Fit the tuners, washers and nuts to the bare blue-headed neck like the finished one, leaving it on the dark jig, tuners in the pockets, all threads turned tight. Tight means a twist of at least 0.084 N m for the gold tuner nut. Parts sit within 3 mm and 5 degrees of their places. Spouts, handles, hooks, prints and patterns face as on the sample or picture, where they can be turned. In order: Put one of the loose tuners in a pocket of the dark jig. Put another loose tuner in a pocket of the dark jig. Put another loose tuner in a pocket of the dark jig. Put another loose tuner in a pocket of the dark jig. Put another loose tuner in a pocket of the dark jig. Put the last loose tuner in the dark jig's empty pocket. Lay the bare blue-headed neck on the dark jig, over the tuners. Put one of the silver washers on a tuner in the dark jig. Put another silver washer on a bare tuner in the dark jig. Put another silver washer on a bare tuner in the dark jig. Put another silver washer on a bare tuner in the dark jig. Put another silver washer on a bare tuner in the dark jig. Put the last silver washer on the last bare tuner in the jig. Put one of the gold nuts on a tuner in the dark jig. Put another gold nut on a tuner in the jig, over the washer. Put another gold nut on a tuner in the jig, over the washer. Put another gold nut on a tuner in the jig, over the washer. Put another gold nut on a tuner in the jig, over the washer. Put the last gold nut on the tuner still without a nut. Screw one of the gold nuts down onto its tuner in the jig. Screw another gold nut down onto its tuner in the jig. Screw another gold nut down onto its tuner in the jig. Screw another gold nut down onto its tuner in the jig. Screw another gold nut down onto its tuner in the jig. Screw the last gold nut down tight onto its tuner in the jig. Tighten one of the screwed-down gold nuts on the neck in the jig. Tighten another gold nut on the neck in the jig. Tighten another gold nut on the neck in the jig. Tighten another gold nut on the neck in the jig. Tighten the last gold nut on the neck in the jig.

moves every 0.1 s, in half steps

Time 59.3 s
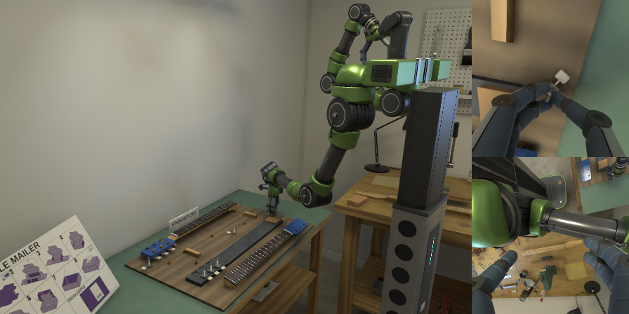C516 R657506671510598485428517567090t500446646i512553647m488553647e623534716 L550692681497600494548507587000t500508645i512492647m488497645e582634591

hold
L501492498
L501480496
L495458486500498500500
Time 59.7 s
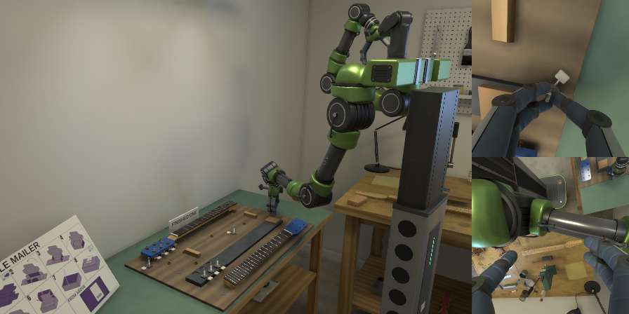C516 R657506671510598485428517567090t500446646i512553647m488553647e623534716 L550691681497600494548507587000t500508645i512492647m488497645e582634591

L486438472500496500500
L461436434500492500500
L438446398502490501500
L419466367502486501500
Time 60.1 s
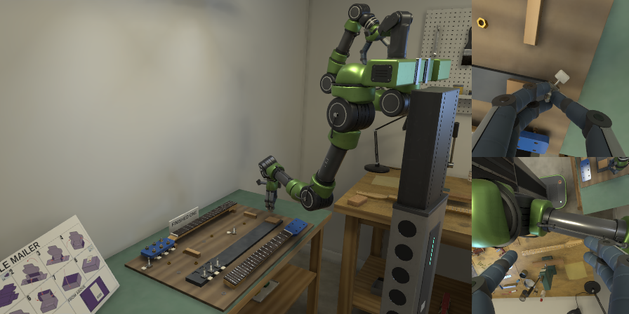C516 R657506672510598485428517567090t500446646i512553647m488553647e624534716 L545682674497600494545506589000t500508645i512492647m488497645e582636586

L410482352502484501500
L407494345503482500500i500507497
L407498345503482500500
L407500345500480500500
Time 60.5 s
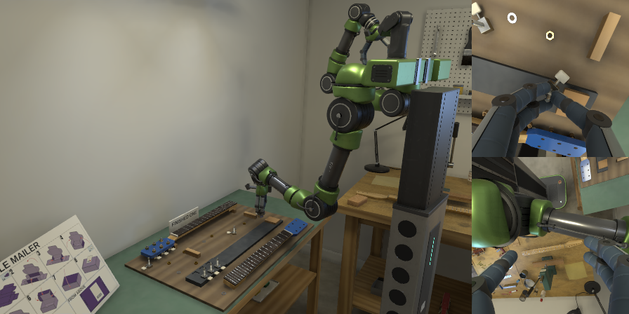C516 R657506671510598485428517567090t500446646i512553647m488553647e624534716 L531680650497600496537505593000t500508645i512492647m488497645e583639573

L407500345500480500500
L407500345500480500500
L407500345502480501500
L407500345502480501500
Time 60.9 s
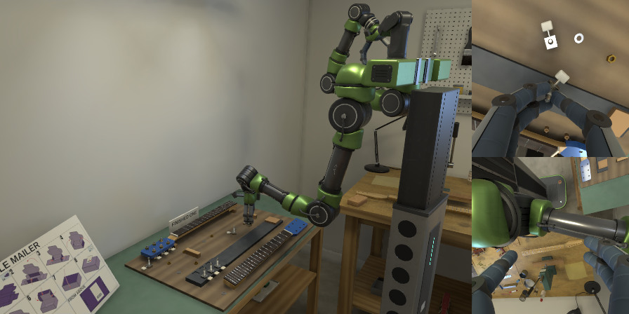C516 R657506671510598485428517567090t500446646i512553647m488553647e624534716 L516681627498600497527504596000t500508645i512492647m488497645e584641566

L406500347502478501500
L406500347503478500500
L405500346503478500500
L406500344503480500500
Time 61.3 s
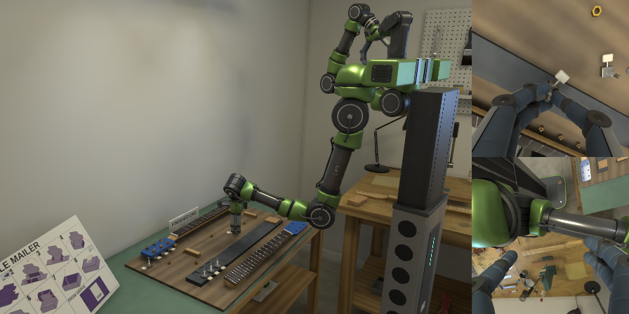C516 R657506671510598485428517567090t500446646i512553647m488553647e623534716 L501681603499600499515501599000t500508645i512492647m488497645e581640562

L406500344500480500500
L407500345500482500500
L407500345500482500500
L408504348502484501500
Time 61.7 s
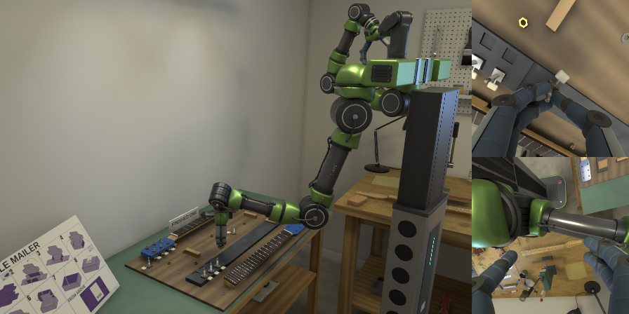C516 R657506671510598485428517567090t500446646i512553647m488553647e624534716 L486681579499600500505500600000t500508645i512492647m488497645e571638558

L413510355502486501500
L429524381500488500500
L449536413
L474532451499494502500
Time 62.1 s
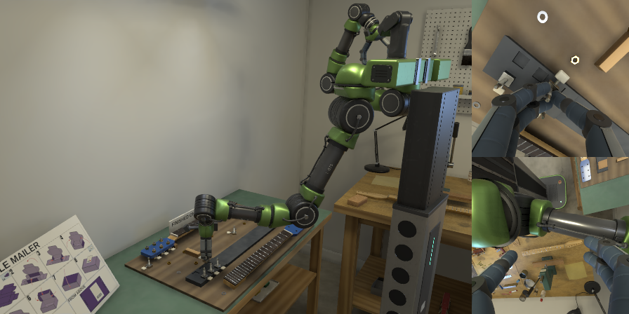C516 R657506671510598485428517567090t500446646i512553647m488553647e624534716 L474684559500600501498499600000t500508645i512492647m488497645e560634552

L489520477
L499506492499498502500
hold
L503498500
